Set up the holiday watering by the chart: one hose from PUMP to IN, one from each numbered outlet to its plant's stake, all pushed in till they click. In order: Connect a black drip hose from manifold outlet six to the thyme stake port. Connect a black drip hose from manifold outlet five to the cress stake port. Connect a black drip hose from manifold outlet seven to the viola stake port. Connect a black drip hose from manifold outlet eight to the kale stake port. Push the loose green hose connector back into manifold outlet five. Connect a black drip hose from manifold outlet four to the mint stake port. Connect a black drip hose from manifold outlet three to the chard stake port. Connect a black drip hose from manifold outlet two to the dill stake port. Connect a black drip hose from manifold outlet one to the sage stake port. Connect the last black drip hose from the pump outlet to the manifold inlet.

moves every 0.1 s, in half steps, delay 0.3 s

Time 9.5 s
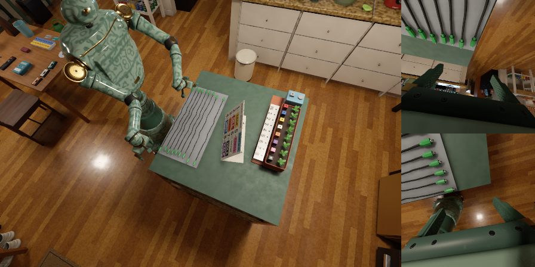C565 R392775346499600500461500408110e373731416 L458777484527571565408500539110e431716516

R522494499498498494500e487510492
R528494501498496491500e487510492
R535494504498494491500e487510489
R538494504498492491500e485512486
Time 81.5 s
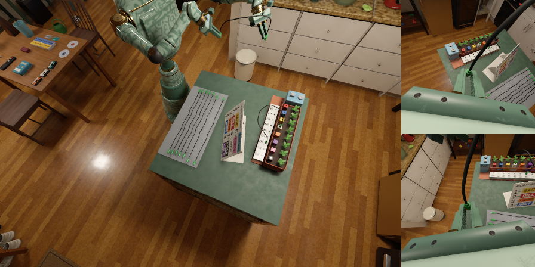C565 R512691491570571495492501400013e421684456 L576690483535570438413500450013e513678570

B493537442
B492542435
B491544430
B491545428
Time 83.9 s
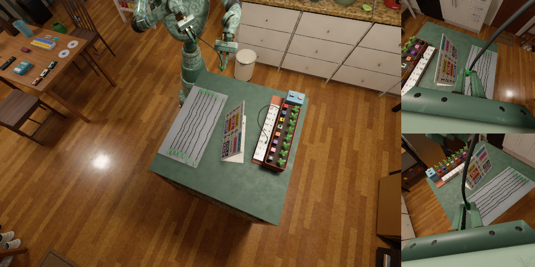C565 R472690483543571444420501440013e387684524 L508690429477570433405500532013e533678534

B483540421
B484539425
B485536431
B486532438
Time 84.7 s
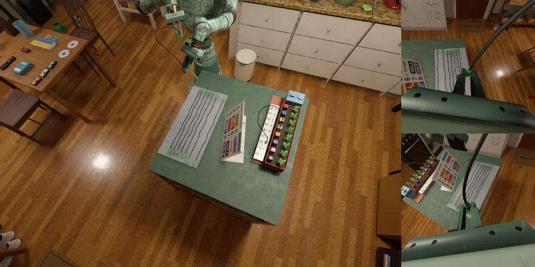C565 R449690495515571431402501480013e388684569 L459690431451570449428500569013e524678516

B497507487
B499504496
B501506501
B502513502
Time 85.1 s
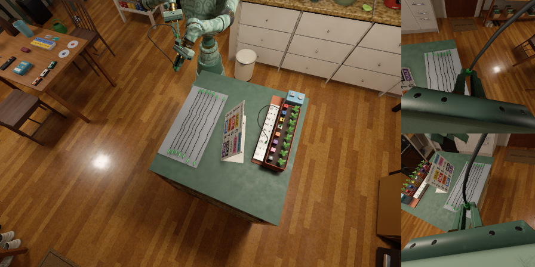C565 R444690499508571430401501489013e392684580 L448690434446570453435500576013e521678512

B503520501
B504527501
B504533502
B505539502
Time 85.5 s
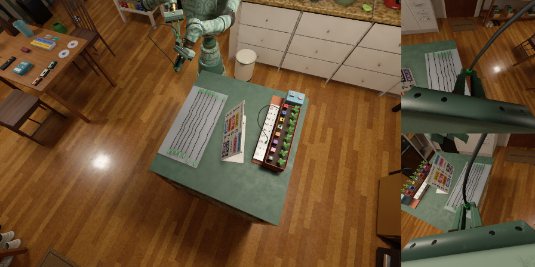C565 R446690497508571430401501489013e394684579 L450690432446570453435500576013e523678510

B506544503
B507550503
B507554503
B507557503
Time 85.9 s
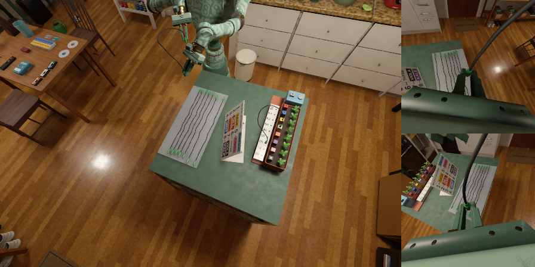C565 R460690487509571430401501488013e406684570 L464690423446570453434500575013e535678502

B507560503
B508562503
B508563503
B508563503
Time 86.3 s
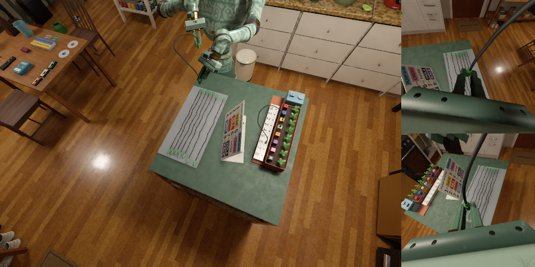C565 R480691473509571430401501487013e424684556 L485690409447570453434500575013e554678489

B508563503
B508562503
B508560503
B508557503
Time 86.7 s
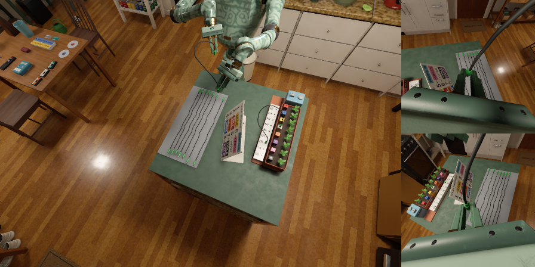C565 R503691457510571430401501487013e446684540 L509690393447570452433500574013e577678474

B507554503
B506550503
B506545502
B505539502
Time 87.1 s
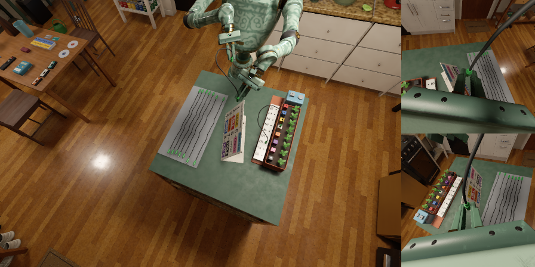C565 R525691442510571430401501486013e468684525 L531690378448570452432500574013e599678460

B504534502
B504528501
B503521501
B502514501
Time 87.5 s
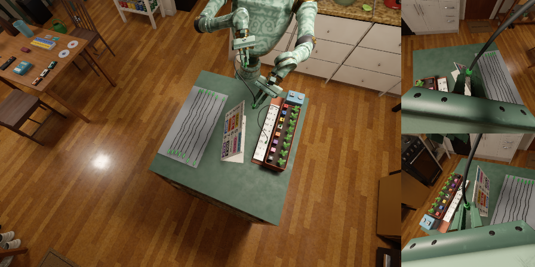C565 R541691432511571430401500485013e484684513 L548690368448570452432500573013e616678449

hold
hold
hold
hold
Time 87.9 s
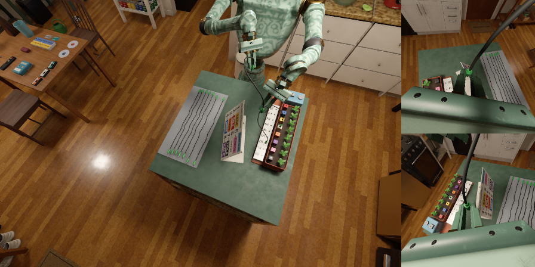C565 R548691427511571430401500485013e492684507 L555690363448570451432500573013e624678444

hold
hold
B500503501
B499510502
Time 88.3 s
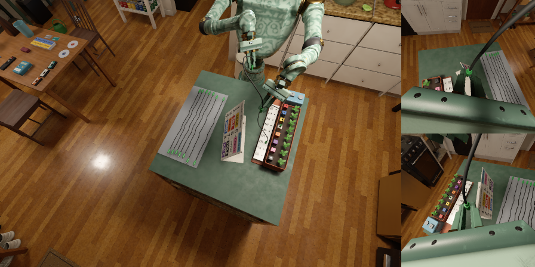C565 R548690428511571430401501485013e493684507 L554690363448570451432500573013e624678444

B498521504
B497531507
B497539510
B496544511
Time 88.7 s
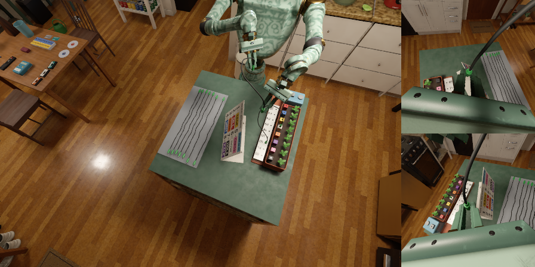C565 R549690427512571430401501485013e494684506 L556690363449570451431500573013e626678443

B496546510
B496544510
B497539509
B497532508
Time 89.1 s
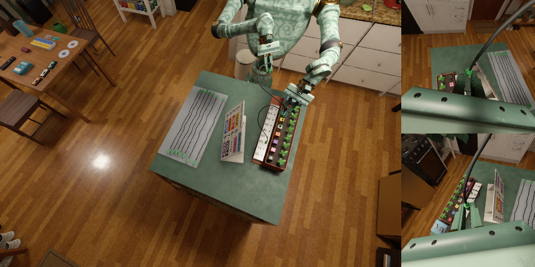C565 R571691419513571431402501482013e510684498 L579690355450570450429500571013e644678439

B498523505
B499511503
hold
hold
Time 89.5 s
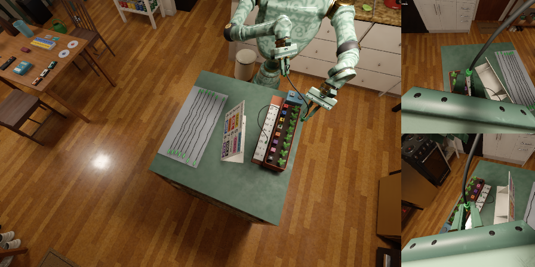C565 R589691413515571431402500479013e527684490 L599690349451570449428500569013e662678434

hold
hold
hold
hold
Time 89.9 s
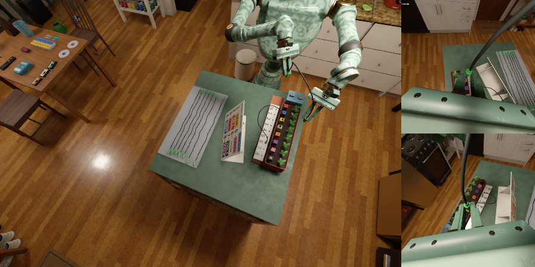C565 R589690413515571431402501479013e530684489 L600690349451570448427500569013e665678434

hold
hold
hold
hold
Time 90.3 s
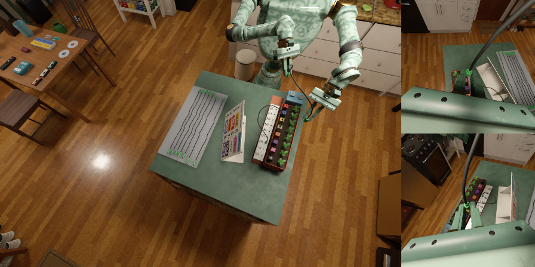C565 R590690413515571431402501479013e530684489 L601690349451570448427500569013e665678434

hold
R498504501 L500504503
R498514501e496508501 L498514501e497522500
R501528502e493516498 L500528500e493538498
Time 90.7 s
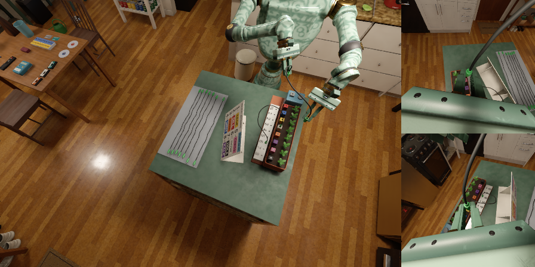C565 R590690413515571431402501479013e530684489 L601690349451570448427500569013e665678434

R500538500e493528498 L500538500e493550498
R500546500e492534499 L500544500e498552497
R498546501e492534499 L500546500e499552496
R500544503e493536498 L501546502e501554494
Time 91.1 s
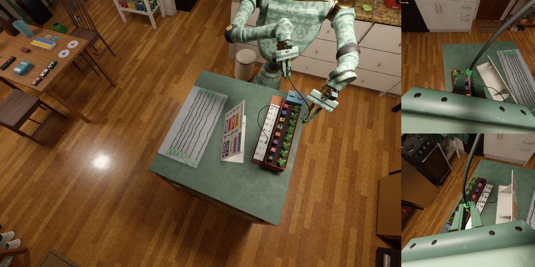C565 R590695413515571431402501479013e529686489 L600695349451570448427500569013e665682433

R501538502e496534495 L501538502e499548496
R500534500e496530495 L502534499e499542496
R500534500e496530495 L500534500e498540494
R501536502502500499500e495532494 L500536503e501544494
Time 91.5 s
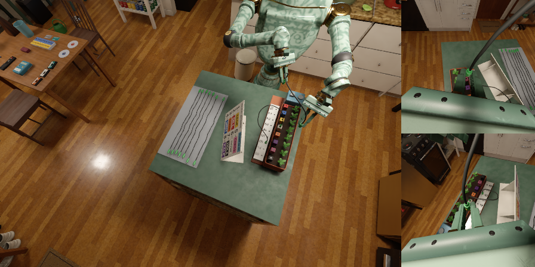C565 R590705413515571431402501479013e527694488 L600705349451570448427500569013e665693433

R501536502e495532494 L500536503e501544494
R500534503e494532495 L500534500e500542493
R498536501e494534495 L500536500e500544493
R498538501e495534494 L501536502e500546493
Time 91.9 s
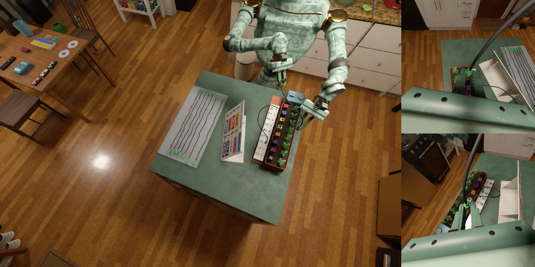C565 R590712412515571431402501479013e527701487 L600712349451570448427500569013e665703432

R500536500e495532494 L501536502e500546493
R501534502e494530492 L501534502e500544493
R501534502e494530492 L500534500e500542493
R498536501e492532493 L500534500e500544493
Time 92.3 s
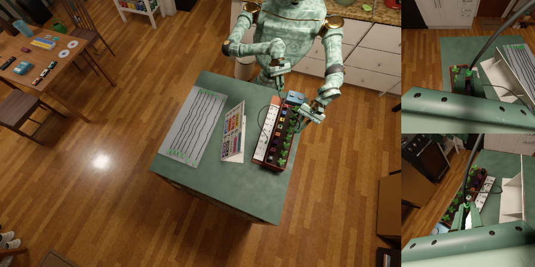C565 R590720412515571432402501479013e525708486 L600720349451570448427500569013e665712431

R498538501e492532493 L500534503e501546492
R501536502e494530492 L501536502e501546492
R502534503e494528492 L501534502e501544492
R502534503e494528492 L501534502e501544492
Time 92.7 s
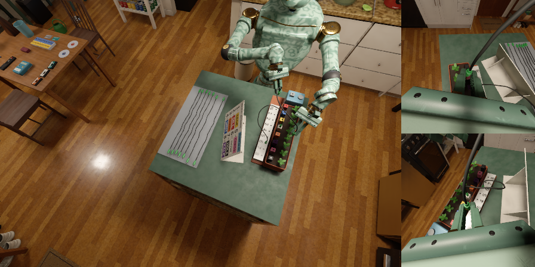C565 R590728412515571431402501479013e524714485 L600728349451570448427500569013e665722429

R500534503e491526492 L501534502e501544492
R500528503e493522490 L501528502e500542490
R500518503e493514490 L500516503e499534488
Re496500495 Le498518494
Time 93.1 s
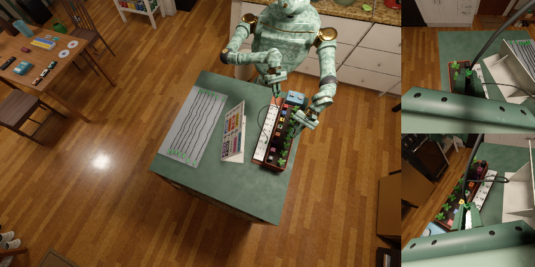C565 R590736412515571431402501479013e523721484 L600736349451570448427500569013e666732427

L500496503
hold
hold
R500502500
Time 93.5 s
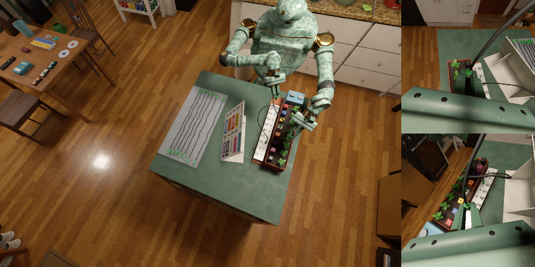C565 R590739412516571431402501479013e521724482 L600739349451570448427500569013e666739426

L500502500
hold
hold
R508512494498500501500 L496508501
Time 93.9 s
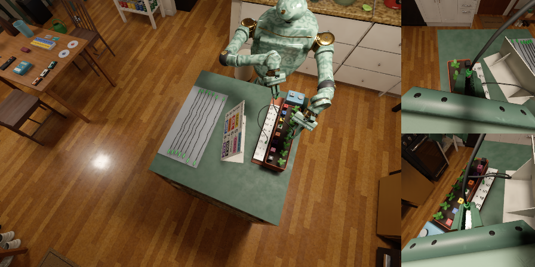C565 R590739412516571431402501479013e521723482 L600739349451570448427500569013e666738426

R514528485 L487520499
R523548471 L477536499
R528564460 L469546498500498500500
R519572451498500501500 L464554499
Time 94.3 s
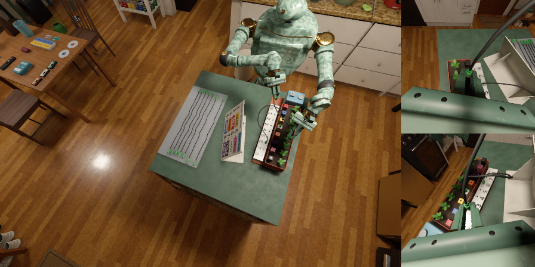C565 R591741412515571431402501479013e522724482 L600740349451570448427500569013e665739426

R508574447 L463558497
R492572442 L469558495
R482568439 L476560495500500500500
R474568437 L485556493
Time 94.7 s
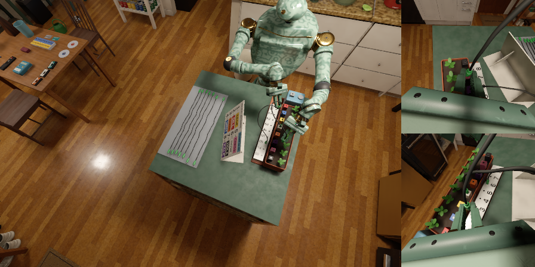C565 R595754402514571431402500479013e528732479 L593750348452571448427500568013e662742427

R474566437 L490550493
R474564437497500500500 L494542495
R475562442 L495532496
R477556448 L498522497
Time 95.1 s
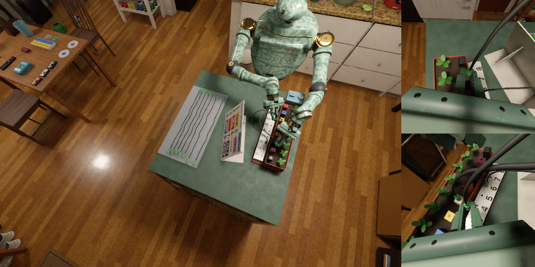C565 R591770389514571432402500479013e533741478 L588762346452571448427500568013e658746429

R481544457 L499512498
R487528472
R492514486 L500500503
R497506492
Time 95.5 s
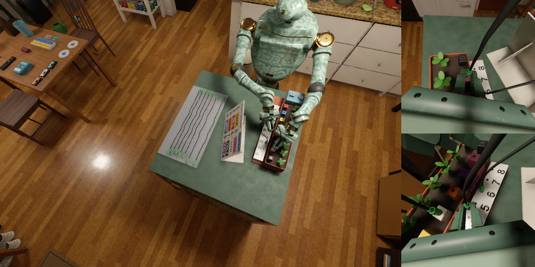C565 R586783377515571431402500479013e540746477 L587769345452571448427500568013e657748430

R498502497
hold
R500498500
hold
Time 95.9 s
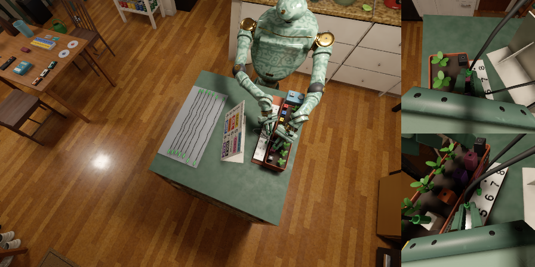C565 R584786374515571431402500479013e543746477 L587769345452571448427500568013e657748430

hold
hold
hold
hold
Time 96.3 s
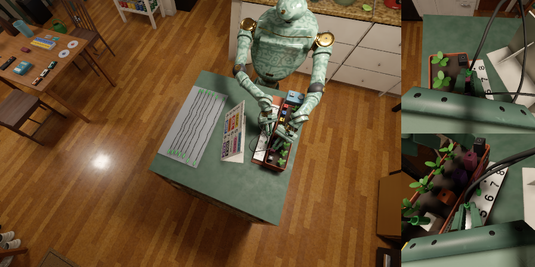C565 R584786374515571431402500479013e544746477 L587769345452571448427500568013e656748430

R501498502 L501498502
hold
hold
hold
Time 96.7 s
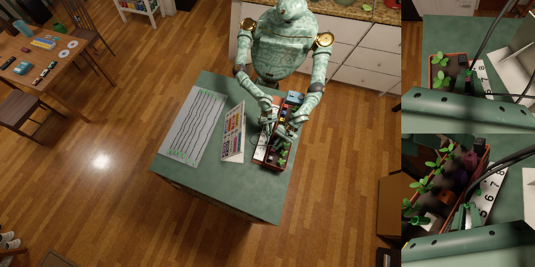C565 R584786374515571431402500479013e544746476 L587769345452571448427500568013e656748430

hold
hold
hold
hold
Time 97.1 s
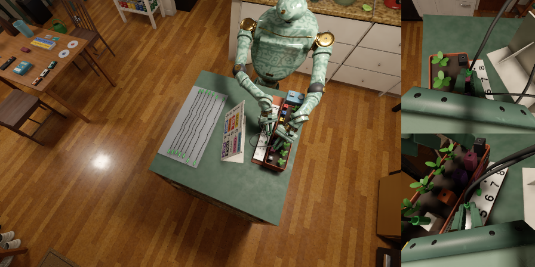C565 R584786374515571431402500479013e544746476 L587769345452571448427500568013e657748430

hold
L501502502
L502506503
L502510503
L501510502
L501510502
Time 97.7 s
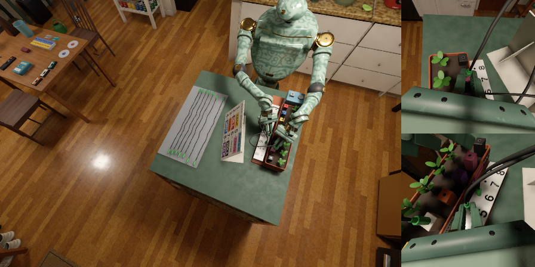C565 R584786374515571431402500479013e544746476 L587770345452571448427500568013e657748430

L500510503
L501512502
L502514503
L502518503
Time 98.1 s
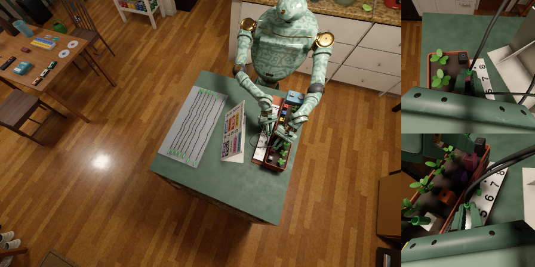C565 R584786374515571431402500479013e544746477 L587772345451570448427500568013e657750430

L504522502
L504524502
L504528502
L504532502
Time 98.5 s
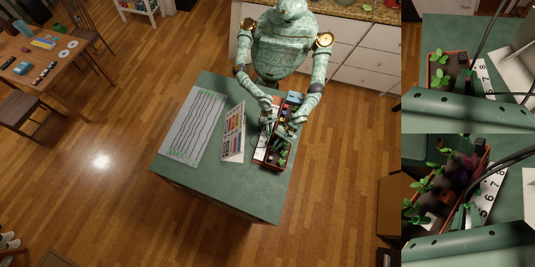C565 R584786374515571431402500479013e544746476 L587773346451569447427500568013e658751430

L502532503
L502532503
L502536503
L499502498500500500500
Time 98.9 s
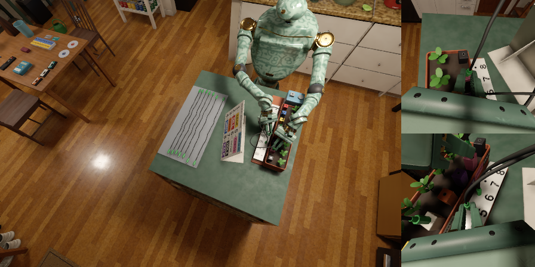C565 R584786374515571431402500479013e544746477 L587774346450568447427500568013e658752431

hold
hold
hold
hold
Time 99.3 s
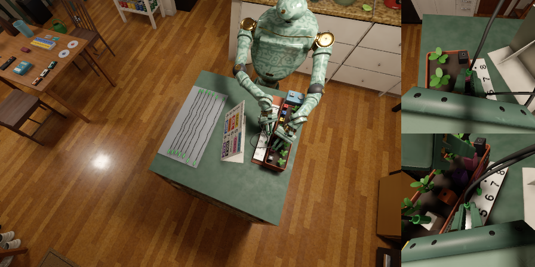C565 R584786374515571431402500479013e544746476 L587774346450568446427500568013e658753431

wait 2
R497502500
R495506496
R494506495
R494506495
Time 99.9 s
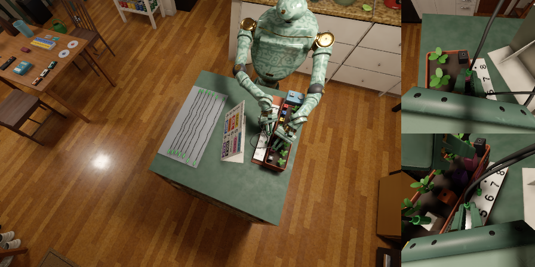C565 R584786374515571431402500479013e544746476 L587774345450568446427500568013e658752431

R495506496
R499506498
R499508498
R500510500
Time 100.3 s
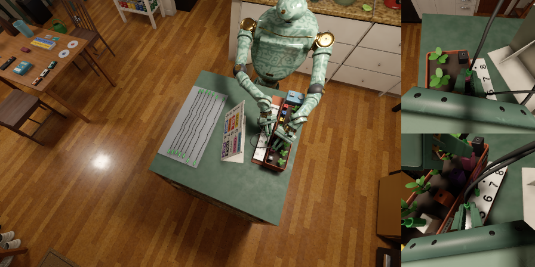C565 R583787373515571431402500479013e544747476 L587774345450568446427500568013e658752431

R500510500
R500510500
R500514500 L499502498
R500516500
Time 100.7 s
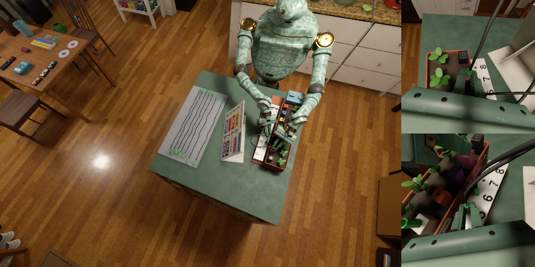C565 R583789373515571431402500479013e545747476 L587774345450568446427500568013e658752431

R500518500
R500522500
R500524500
R500528500
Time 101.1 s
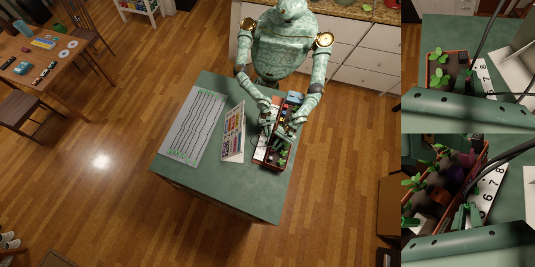C565 R583790373515570430402500479013e545748477 L587774345450568446427500568013e658752431

R500530500
R499502498500500500500
R500502500503500500500
hold
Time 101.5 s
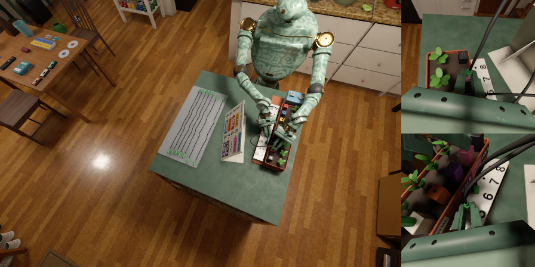C565 R583792373515570430402499479013e545749477 L587774345450568446427500568013e658752431

hold
hold
hold
hold
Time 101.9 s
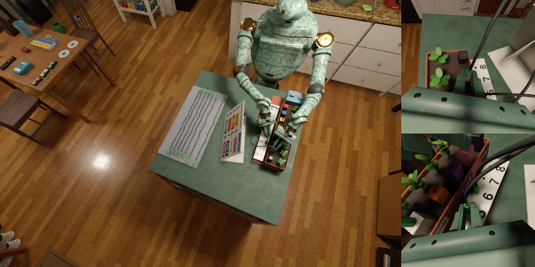C565 R583792373515570430402499479013e545749477 L587774345450568446427500568013e658752431

L500500500
hold
hold
hold
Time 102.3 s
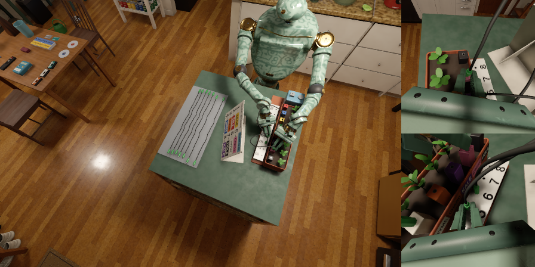C565 R583792373515570430402499479013e545749477 L587774345450568446427500568013e658752431

R500502500502500499510 L500500500500500500510
hold
hold
hold
hold
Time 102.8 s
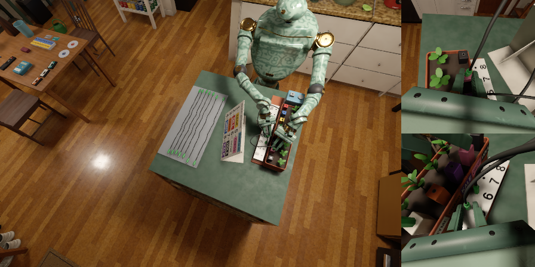C565 R583792373515570431402500479023e545749477 L587774345450568446427500568023e658752431

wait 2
R500494503 L501496502
R499486508501500502500 L502492503
R499474518 L506484505
R503460528 L509476508
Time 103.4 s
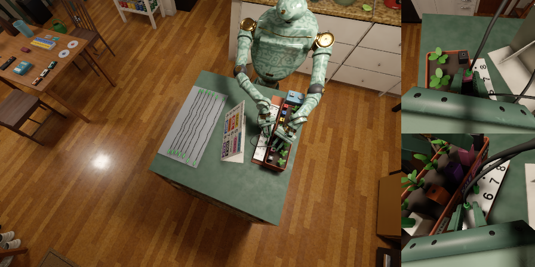C565 R583792373515570431402500479023e545749477 L587774345450568446427500568023e658752431

R510446540 L510464510
R519436550 L507456510
R527428560502500499500 L506444508
R530424565 L504436505
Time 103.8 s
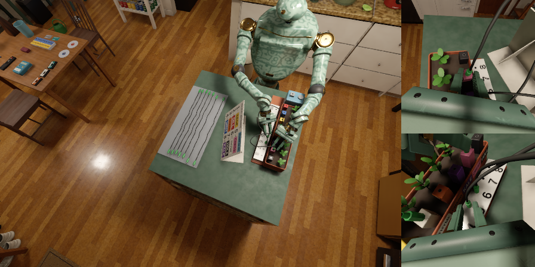C565 R583787376514571431402499479023e541748478 L588771346450568446427500568023e660752431

R533422568e473464500 L504430505
R533422568 L505430506
R532420564 L510428510
R528416559 L512428513
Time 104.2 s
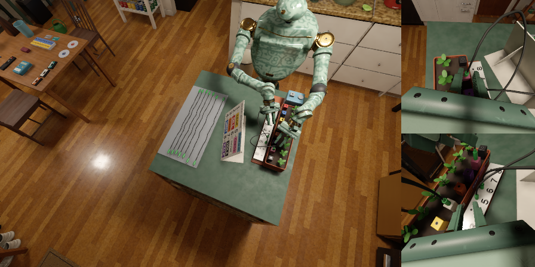C565 R588772388515571431402500479023e533745480 L590760348450568446427500568023e661749429

R524414549 L512436513
R518412539503500500500 L509446513
R513426528 L507462510
R509446518501500502500 L505478504
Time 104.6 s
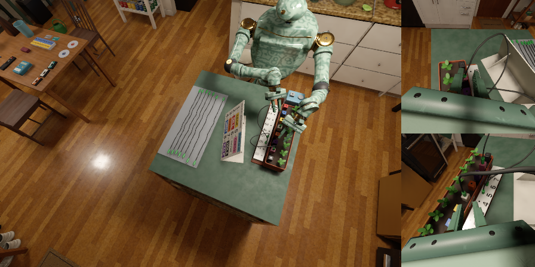C565 R594755401515570430402500479023e529736479 L591745350450568446427500568023e661743427

R503470508 L501490502
R502488503
hold
hold
